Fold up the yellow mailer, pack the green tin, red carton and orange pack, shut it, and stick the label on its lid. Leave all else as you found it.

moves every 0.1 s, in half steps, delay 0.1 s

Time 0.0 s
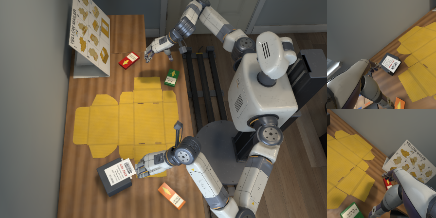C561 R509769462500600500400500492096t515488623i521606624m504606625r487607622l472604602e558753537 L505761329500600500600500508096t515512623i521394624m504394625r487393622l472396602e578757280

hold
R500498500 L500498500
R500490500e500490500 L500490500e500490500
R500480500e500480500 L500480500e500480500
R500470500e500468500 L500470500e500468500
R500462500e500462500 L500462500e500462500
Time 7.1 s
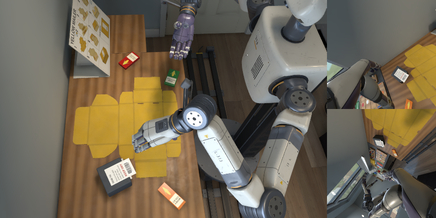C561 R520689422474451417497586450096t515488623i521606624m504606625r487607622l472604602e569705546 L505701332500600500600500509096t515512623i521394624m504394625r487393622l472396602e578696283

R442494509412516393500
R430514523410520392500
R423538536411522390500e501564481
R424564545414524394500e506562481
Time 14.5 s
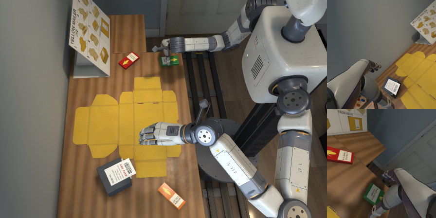C561 R517797492498600501473499596096t515488623i521606624m504607626r488607622l472603603e598773499 L508730345475597508595526482096t515512623i521394624m504394625r487393622l472396602e599705277

R395492434508438518500l500500501e453486515 L511574520503514514500
R384492423509428521500e445480519 L510572519501514513500
R376490413508420523500l500501500e440478519 L510576519502512512500
R373490403508416523500e438476516 L508574516503512510500
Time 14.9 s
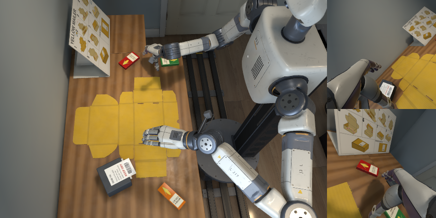C561 R496795479486599504436488576096t515488623i521606624m504607626r488607622l472603603e588770501 L510745350467594512590535473096t515512623i521394624m504394625r487393622l472396602e605708276

R374488395509414525500e433470512 L509576515503510510500
R381488394509414525500e429464510 L508574512503508510500
R391490396507416525500e426460507 L508576512501508507500
R400490401505418524500e421454504 L506576511501508507500
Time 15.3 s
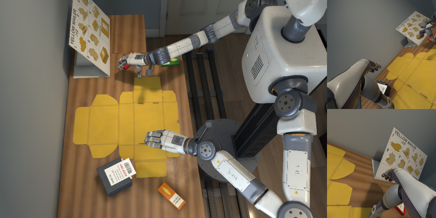C561 R469793458470595497408471525096t515488623i521606624m504607626r488607622l472605602e573764503 L512760353461591516585542468096t515512623i521394624m504394625r487393622l472396602e607714277

R415492412504426521500e419446502 L505574509502506505500
R428492421505434519500e419438497 L504576506500504504500
R443494434504446517500e424436495 L505576504500504504500
R457498452501458513500 L503578503
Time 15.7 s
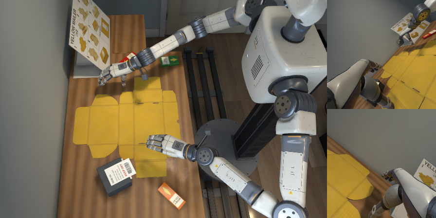C561 R451792438462591484413459474096t515488623i521606624m504607626r488607622l472605602e556753503 L513776355458589519581546464096t515512623i521394624m504394625r487393622l472396602e609723280

R474506474501474509500 L501578503
R485518490500488504500 L501576503
R496544494 L502574501
R501562498 L500564500
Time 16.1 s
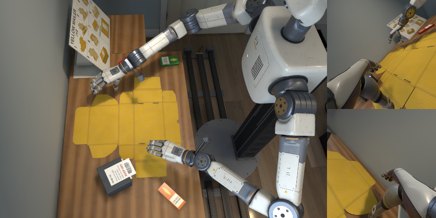C561 R444793431460589477423454456096t515488623i521606624m504607626r488607622l472605602e546744502 L513793356458588520580547463096t515512623i521394624m504394625r487393622l472396602e612735285

R503558499 L500550500
R500534500 L501532498
R500514500 L500516500
L500504500
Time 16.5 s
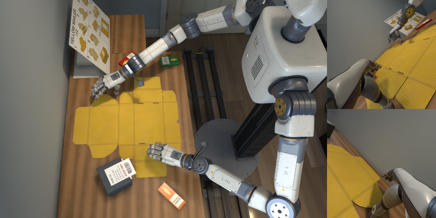C561 R444803431460588476424453455096t515488623i521606624m504607626r488607622l472605602e546747497 L513803356458588520580547463096t515512623i521394624m504394625r487393622l472396602e614743290

R500500500
hold
hold
hold
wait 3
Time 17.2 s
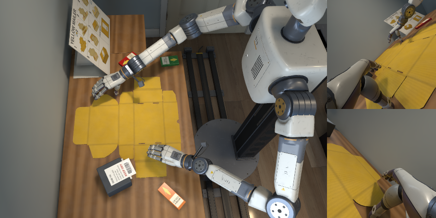C561 R444804431460589477423453456096t515488623i521606624m504607626r488607622l472605602e546747497 L513804356458588519580547463096t515512623i521394624m504394625r487393622l472396602e614743290

hold
hold
R501502498 L499502502
hold
R501502498
L500502500
hold
R500502500
hold
Rt501500500 Lt501500500
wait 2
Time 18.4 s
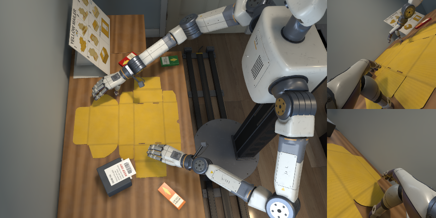C561 R444804430460589477423454455096t515488623i521606624m504607626r488607622l472605602e546747496 L514804356458589519581546463096t515512623i521394624m504394625r487393622l472396602e614743290

hold
hold
hold
Rt501499499
Rt501498499 Lt502500500
Rt501497499
Rt500496498 Lt502499500
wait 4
Rt499500500 Lt501499500
hold
Lt501498500
Lt501498501
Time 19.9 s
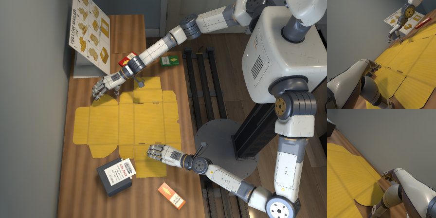C561 R444804430460589477423454456096t515484620i521606624m504607626r488607622l472605602e547747496 L514804356458589519581546463096t516511622i521394624m504394625r487393622l472396602e614743290

Lt501498500
Lt501497501
hold
Lt500498500
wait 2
Lt499500500
hold
